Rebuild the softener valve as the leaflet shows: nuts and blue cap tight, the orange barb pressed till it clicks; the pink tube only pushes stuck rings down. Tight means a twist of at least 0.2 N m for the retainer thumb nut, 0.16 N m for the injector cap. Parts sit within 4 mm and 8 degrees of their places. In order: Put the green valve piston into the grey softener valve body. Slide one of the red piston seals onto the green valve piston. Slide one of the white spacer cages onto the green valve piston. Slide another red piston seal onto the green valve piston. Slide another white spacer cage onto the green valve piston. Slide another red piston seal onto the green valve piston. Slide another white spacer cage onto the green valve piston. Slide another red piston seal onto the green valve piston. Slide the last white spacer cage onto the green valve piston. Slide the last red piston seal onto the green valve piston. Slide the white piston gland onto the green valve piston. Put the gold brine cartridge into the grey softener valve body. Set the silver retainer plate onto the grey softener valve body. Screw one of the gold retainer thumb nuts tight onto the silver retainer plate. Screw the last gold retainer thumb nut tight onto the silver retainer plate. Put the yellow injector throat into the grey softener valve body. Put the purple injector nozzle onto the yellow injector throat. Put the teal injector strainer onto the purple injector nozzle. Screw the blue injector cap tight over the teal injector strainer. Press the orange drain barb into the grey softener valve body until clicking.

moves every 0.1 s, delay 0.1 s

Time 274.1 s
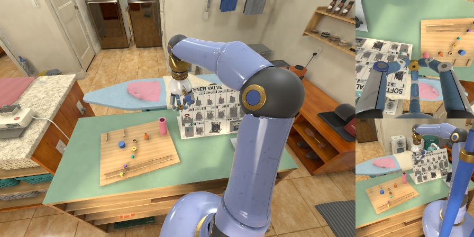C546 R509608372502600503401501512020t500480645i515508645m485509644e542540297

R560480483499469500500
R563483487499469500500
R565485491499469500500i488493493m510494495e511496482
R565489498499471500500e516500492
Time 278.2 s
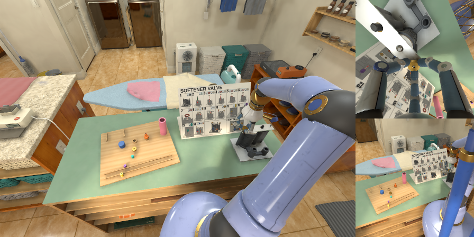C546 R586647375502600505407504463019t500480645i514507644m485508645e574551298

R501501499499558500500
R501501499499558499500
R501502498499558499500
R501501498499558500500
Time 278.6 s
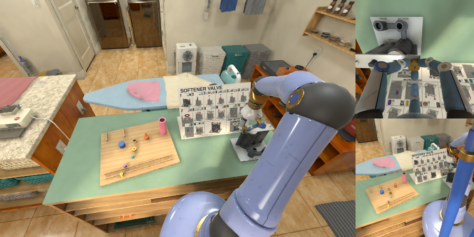C546 R586647375504600501412503547019t500481645i514508644m484509645e566550302

R501501498500557500500
R501502498499558500500e493502507
R501501497499557500500
R501502497499558500500
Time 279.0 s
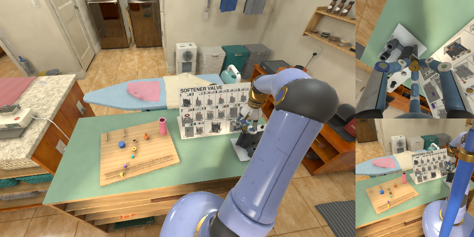C546 R585647375503600498487503599020t500482645i514509644m485510645e561550306

R501502497499558500500
R501502497499558500500t500511494i483488489m515488491
R501502497499557500500
R501502497499557500500
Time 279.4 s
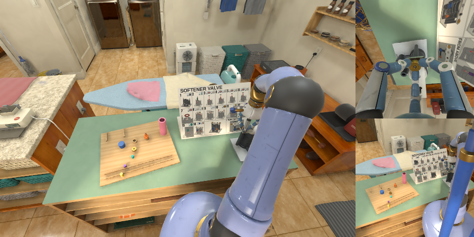C546 R586647375500600496558503581020t500483644i516509644m486510645e558550308

R500502497499558500500
R500502497499558500500i482490489m513488492
R500502497499558500500e494499502
R500502497499557499500i480491489m512489493
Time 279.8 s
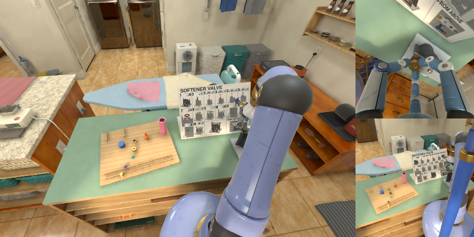C546 R586647375497600497600504509019t500481645i516508644m486509644e554551311

R500502497499558499500
R499501497500558500500
R499502497500558500500
R500502497500558500500
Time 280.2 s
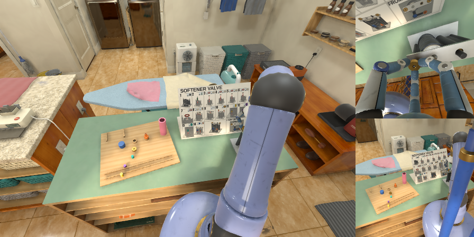C546 R586647375496600502564504424019t500480645i515507644m486508645e549550312

R499502498499558500500
R500502498499557500500t500515493i482492490
R500502498499554499500e489500502
R500502499499534499500i484492491m514492492
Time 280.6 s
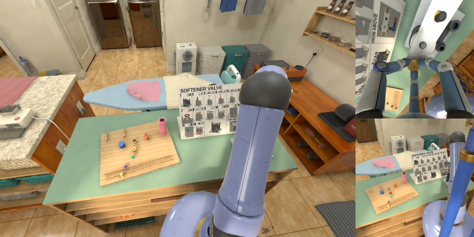C546 R586647375497600504486504401019t500480645i514508644m484507645e545550312

hold
R500501499500502500500
hold
hold
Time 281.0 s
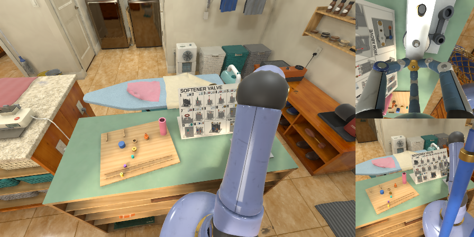C546 R586647375498600505475504403020t500480645i514508644m484507645e544550312

Rt500511495i489493494m512494494
Rt500504498i496498498m504498498
R501502499499495500500t500499500i500501500m499500500
R501502499499476500500t500499500i501501500m499501500
R500501500499455500500t500499500
R499500501499444500500
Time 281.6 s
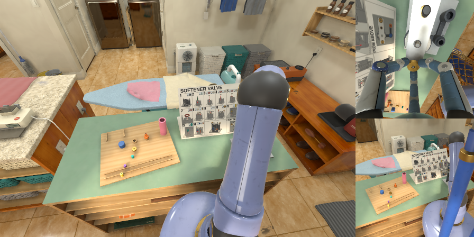C546 R586647375497600503499503400024t500477645i515509644m482508645e546550312

R499499501499443501500
R499499502498443501500
R499499502498443501500t500501499i499498499
R498499503498443501500t500501500i499497499
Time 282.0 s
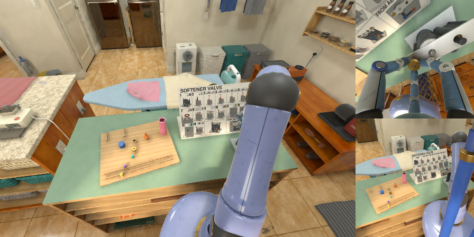C546 R585647375497600498575501433025t500477645i516511645m483508645e550551313

R499499501498443502500t500502500
R499499501498443502500i498495498
R499499501498443502500i497496498
R499499501498443503500
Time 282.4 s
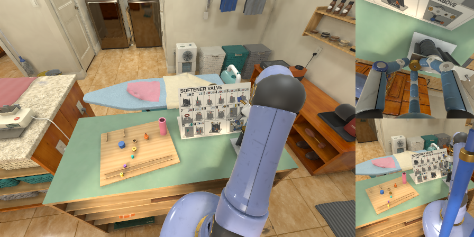C546 R585647375499600493600501502024t500479645i517511645m482508645e553552313

R499500500499443503500i496496498
R499500500499443503500m502499499
R499499500499443503500e511500494
R499500500499443503500m503499499
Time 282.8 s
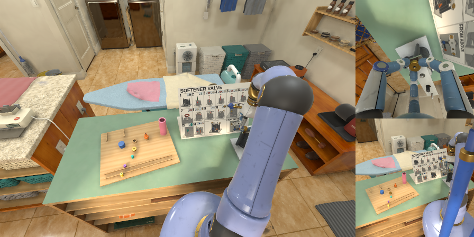C546 R585647376503600492556505583024t500480645i516508644m481508646e558552311

R500500500499444503500i497498499
R500500500498443503500m504500499
R500500499498443503500
R500500499499444503500m504500499
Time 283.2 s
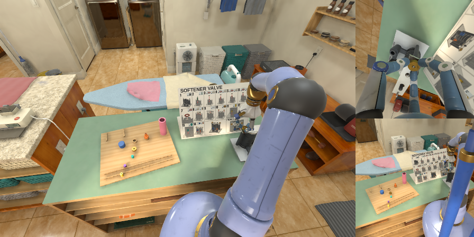C546 R585646376506600493474508596023t500479645i515508644m482508645e562551308

R500499500499444503500
R500499500499443503500i497499499
R500500500499443503500
R500500500499443503500t500502499
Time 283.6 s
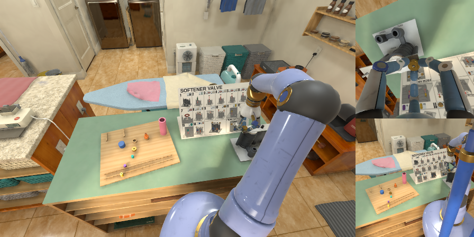C546 R585646375506600496416507553023t500478646i516508644m483508645e565551306

R500500500499443503500e517503491
R500500500500443503500
R500500501500443503500t500503499i498496498
R500500501499442503500
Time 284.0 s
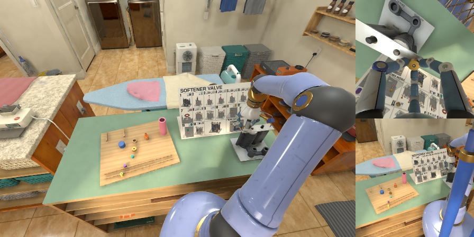C546 R585646375504600500408504461023t500478645i515511644m484508645e573553301

R500500501499447502500t500503499m500499500
R501499501500466501500i497494497m498500500
Ri497493497
Rt500502499i497492497
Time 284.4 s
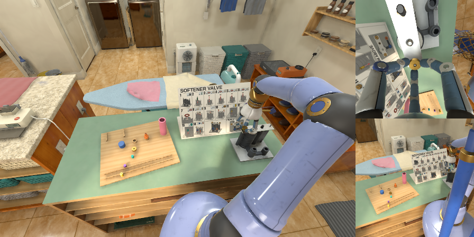C546 R585646375502600500447501415023t500480645i516512644m484508645e577554300

Ri496491497
hold
Ri496491497
Rt500497501i503497501m500502502
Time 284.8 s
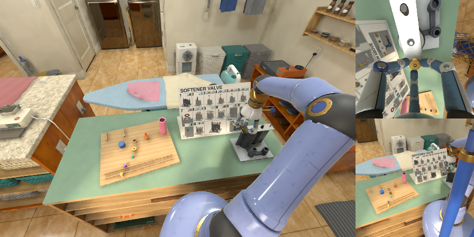C546 R585646375502600500448501415023t500480645i516511644m483508645e577554300

Ri504500502m501501502
Rt500497502i504501502m502501502
Rt500498501m504498500
Rm504498500
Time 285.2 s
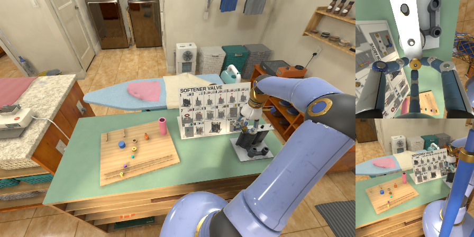C546 R585646376502600501447501415028t500477646i520512646m483509647e577554300

Rt500499500m505497500
Rt500501500i499499500m501500500
Rt500507497i491495496m508495495
Rt500514495i483490492m516491490
Rt500517493i479488488m521488486
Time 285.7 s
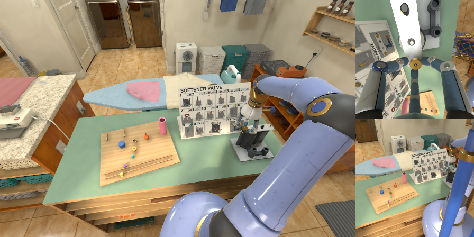C546 R585646375502600500447501415022t500480645i519511646m487507646e577554300

Rt500513494
hold
R501500500500504500500
R501500500500523500500m520490487
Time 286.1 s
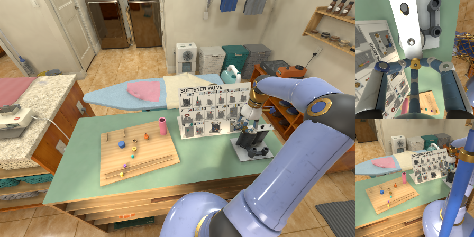C546 R585647375502600500447501416019t500482645i518511646m488506646e577554300

R501500500500544500500i481488489
R501500500500555500500
R501500499499558500500
R500500498499558500500m519491488
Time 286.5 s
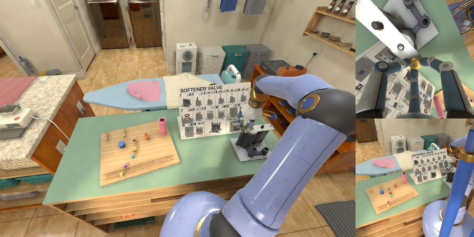C546 R585647376501600499403501474019t500482645i518510645m488506645e572553302

R500500498500557500500
R499500498500557500500e491497503
R499500498499557500500
R498500498499558500500
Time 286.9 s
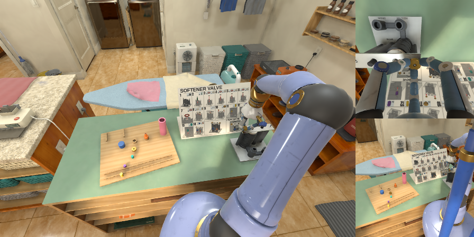C546 R586647376500600499417501556019t500481645i517510645m487505645e567551304

R498500497500557500500
R497500498500557500500
R497500498499557500500i483489490m521493488
R496500499499558500500
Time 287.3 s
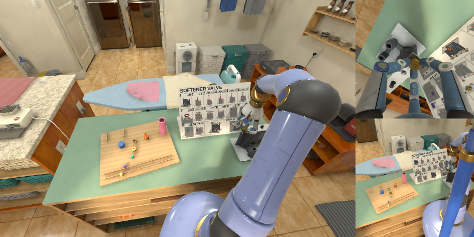C546 R586647376500600499476500597019t500481645i516510645m486505646e563551306

R496500499500557500500
R496500499500557500500
R496500500500556500500
R496500501500557500500e491498502
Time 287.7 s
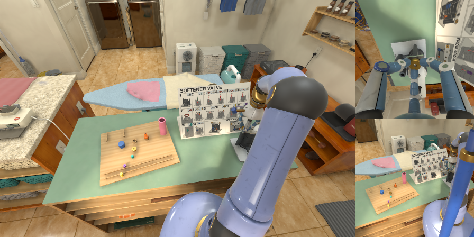C546 R586647375499600500557501582019t500482645i517510645m487506646e558550307

R496500501500558500500
R496501502500557500500
R496500502501557499500
R497500503501557499500
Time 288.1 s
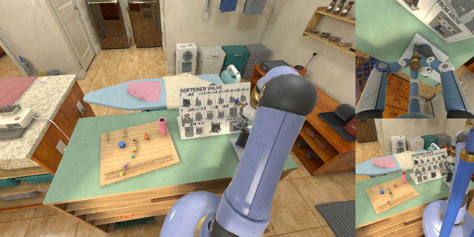C546 R586647375499600501600501500019t500482645i516511645m487506646e553549309

R498501503500556500500m522492487
R499501503500557500500
R499500503500557499500
R500500502500557499500
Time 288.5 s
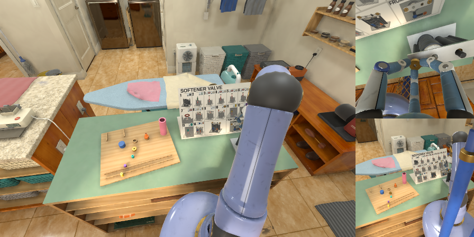C546 R585647375500600501566501425019t500482644i517511645m487507646e547549312

R501501502500557499500
R501501502500557499500e491503505
R502500501500553499500
R502500501500533499500
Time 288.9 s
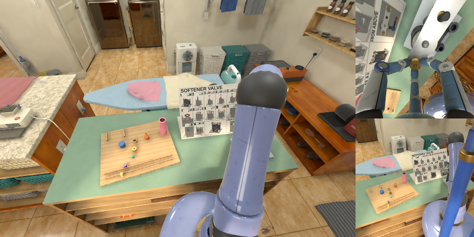C546 R585647376501600501490501400019t500482645i517510645m487507646e543550314

R502500500500512499500
hold
R503500500500500500500
hold
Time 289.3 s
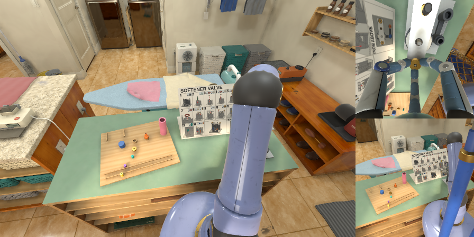C546 R585647376501600501480501402019t500482644i517510645m487507646e542550314

Rt500509496i486491493m516494491
Rt500503499i495497498m506498498
Rt500499500i501500500m499500500
Rt500499500i501501500m499500500
Rt500498500i502501500m499501500
Rt500498500m500501499
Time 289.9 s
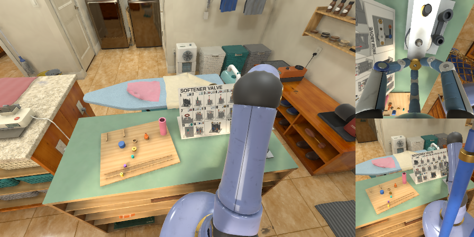C546 R585647376501600501480501402024t500480645i519511646m484508647e542551314

R501501499500500500500
Ri500499500
R500500500500496500500t500501500m502500499
R500500500500476500500t500502500
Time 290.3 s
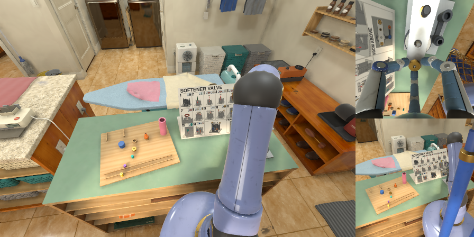C546 R585647375501600501480501402027t500478645i520512646m483509646e542551314

R500500500500455501500m503500499
R500500500500445501500
R500500501500442501500
R500500501500442501500m503500499
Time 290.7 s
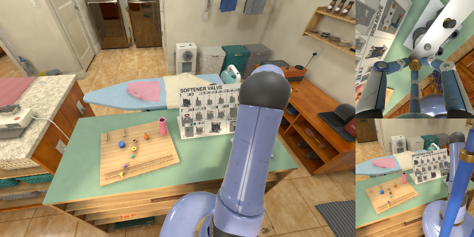C546 R585647376501600501534501406025t500480645i519511646m484509646e546550313

R500499501500443501500
R500499501501443502500
R501500501501443502500m505500499
R501500501501442501500
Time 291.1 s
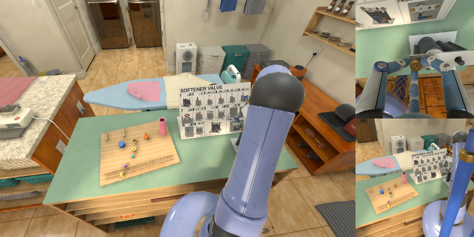C546 R585647376499600501593501464025t500480645i519511646m482509646e551550311

R500500501501443501500
R499500501501443501500m507499498
R499500502501442501500
R499500502501442501500
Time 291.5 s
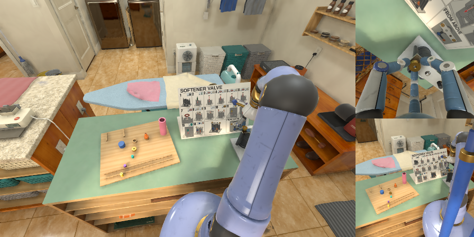C546 R585647376498600500583502556025t500480645i519511646m482509647e557550309

R499500502500443501500m508499497e514502496
R498500501500443501500
R498500501501443501500t500501499
R498500501501442501500m508499497
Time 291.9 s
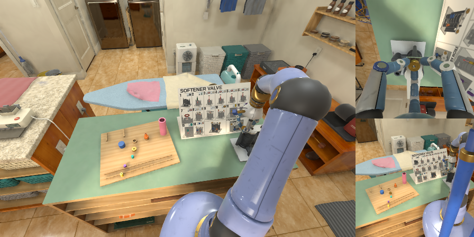C546 R585647376498600499512502599025t500479645i519511646m483509646e562551307

R498500501501442501500
R498500501501442501500
R498500500500443501500t500503499m506498497
R498500500500444501500t500504498
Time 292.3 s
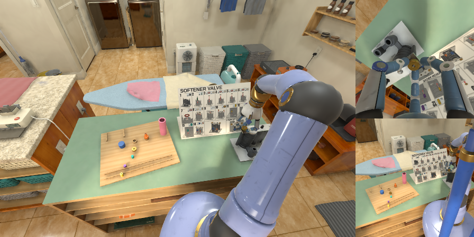C546 R585647376499600499433500574025t500478645i519511646m486510645e567552305

R499500500501442501500
R499500500501442501500t500505498m503496498
R499500500501442501500e515505494
R499500500501443501500m502496499
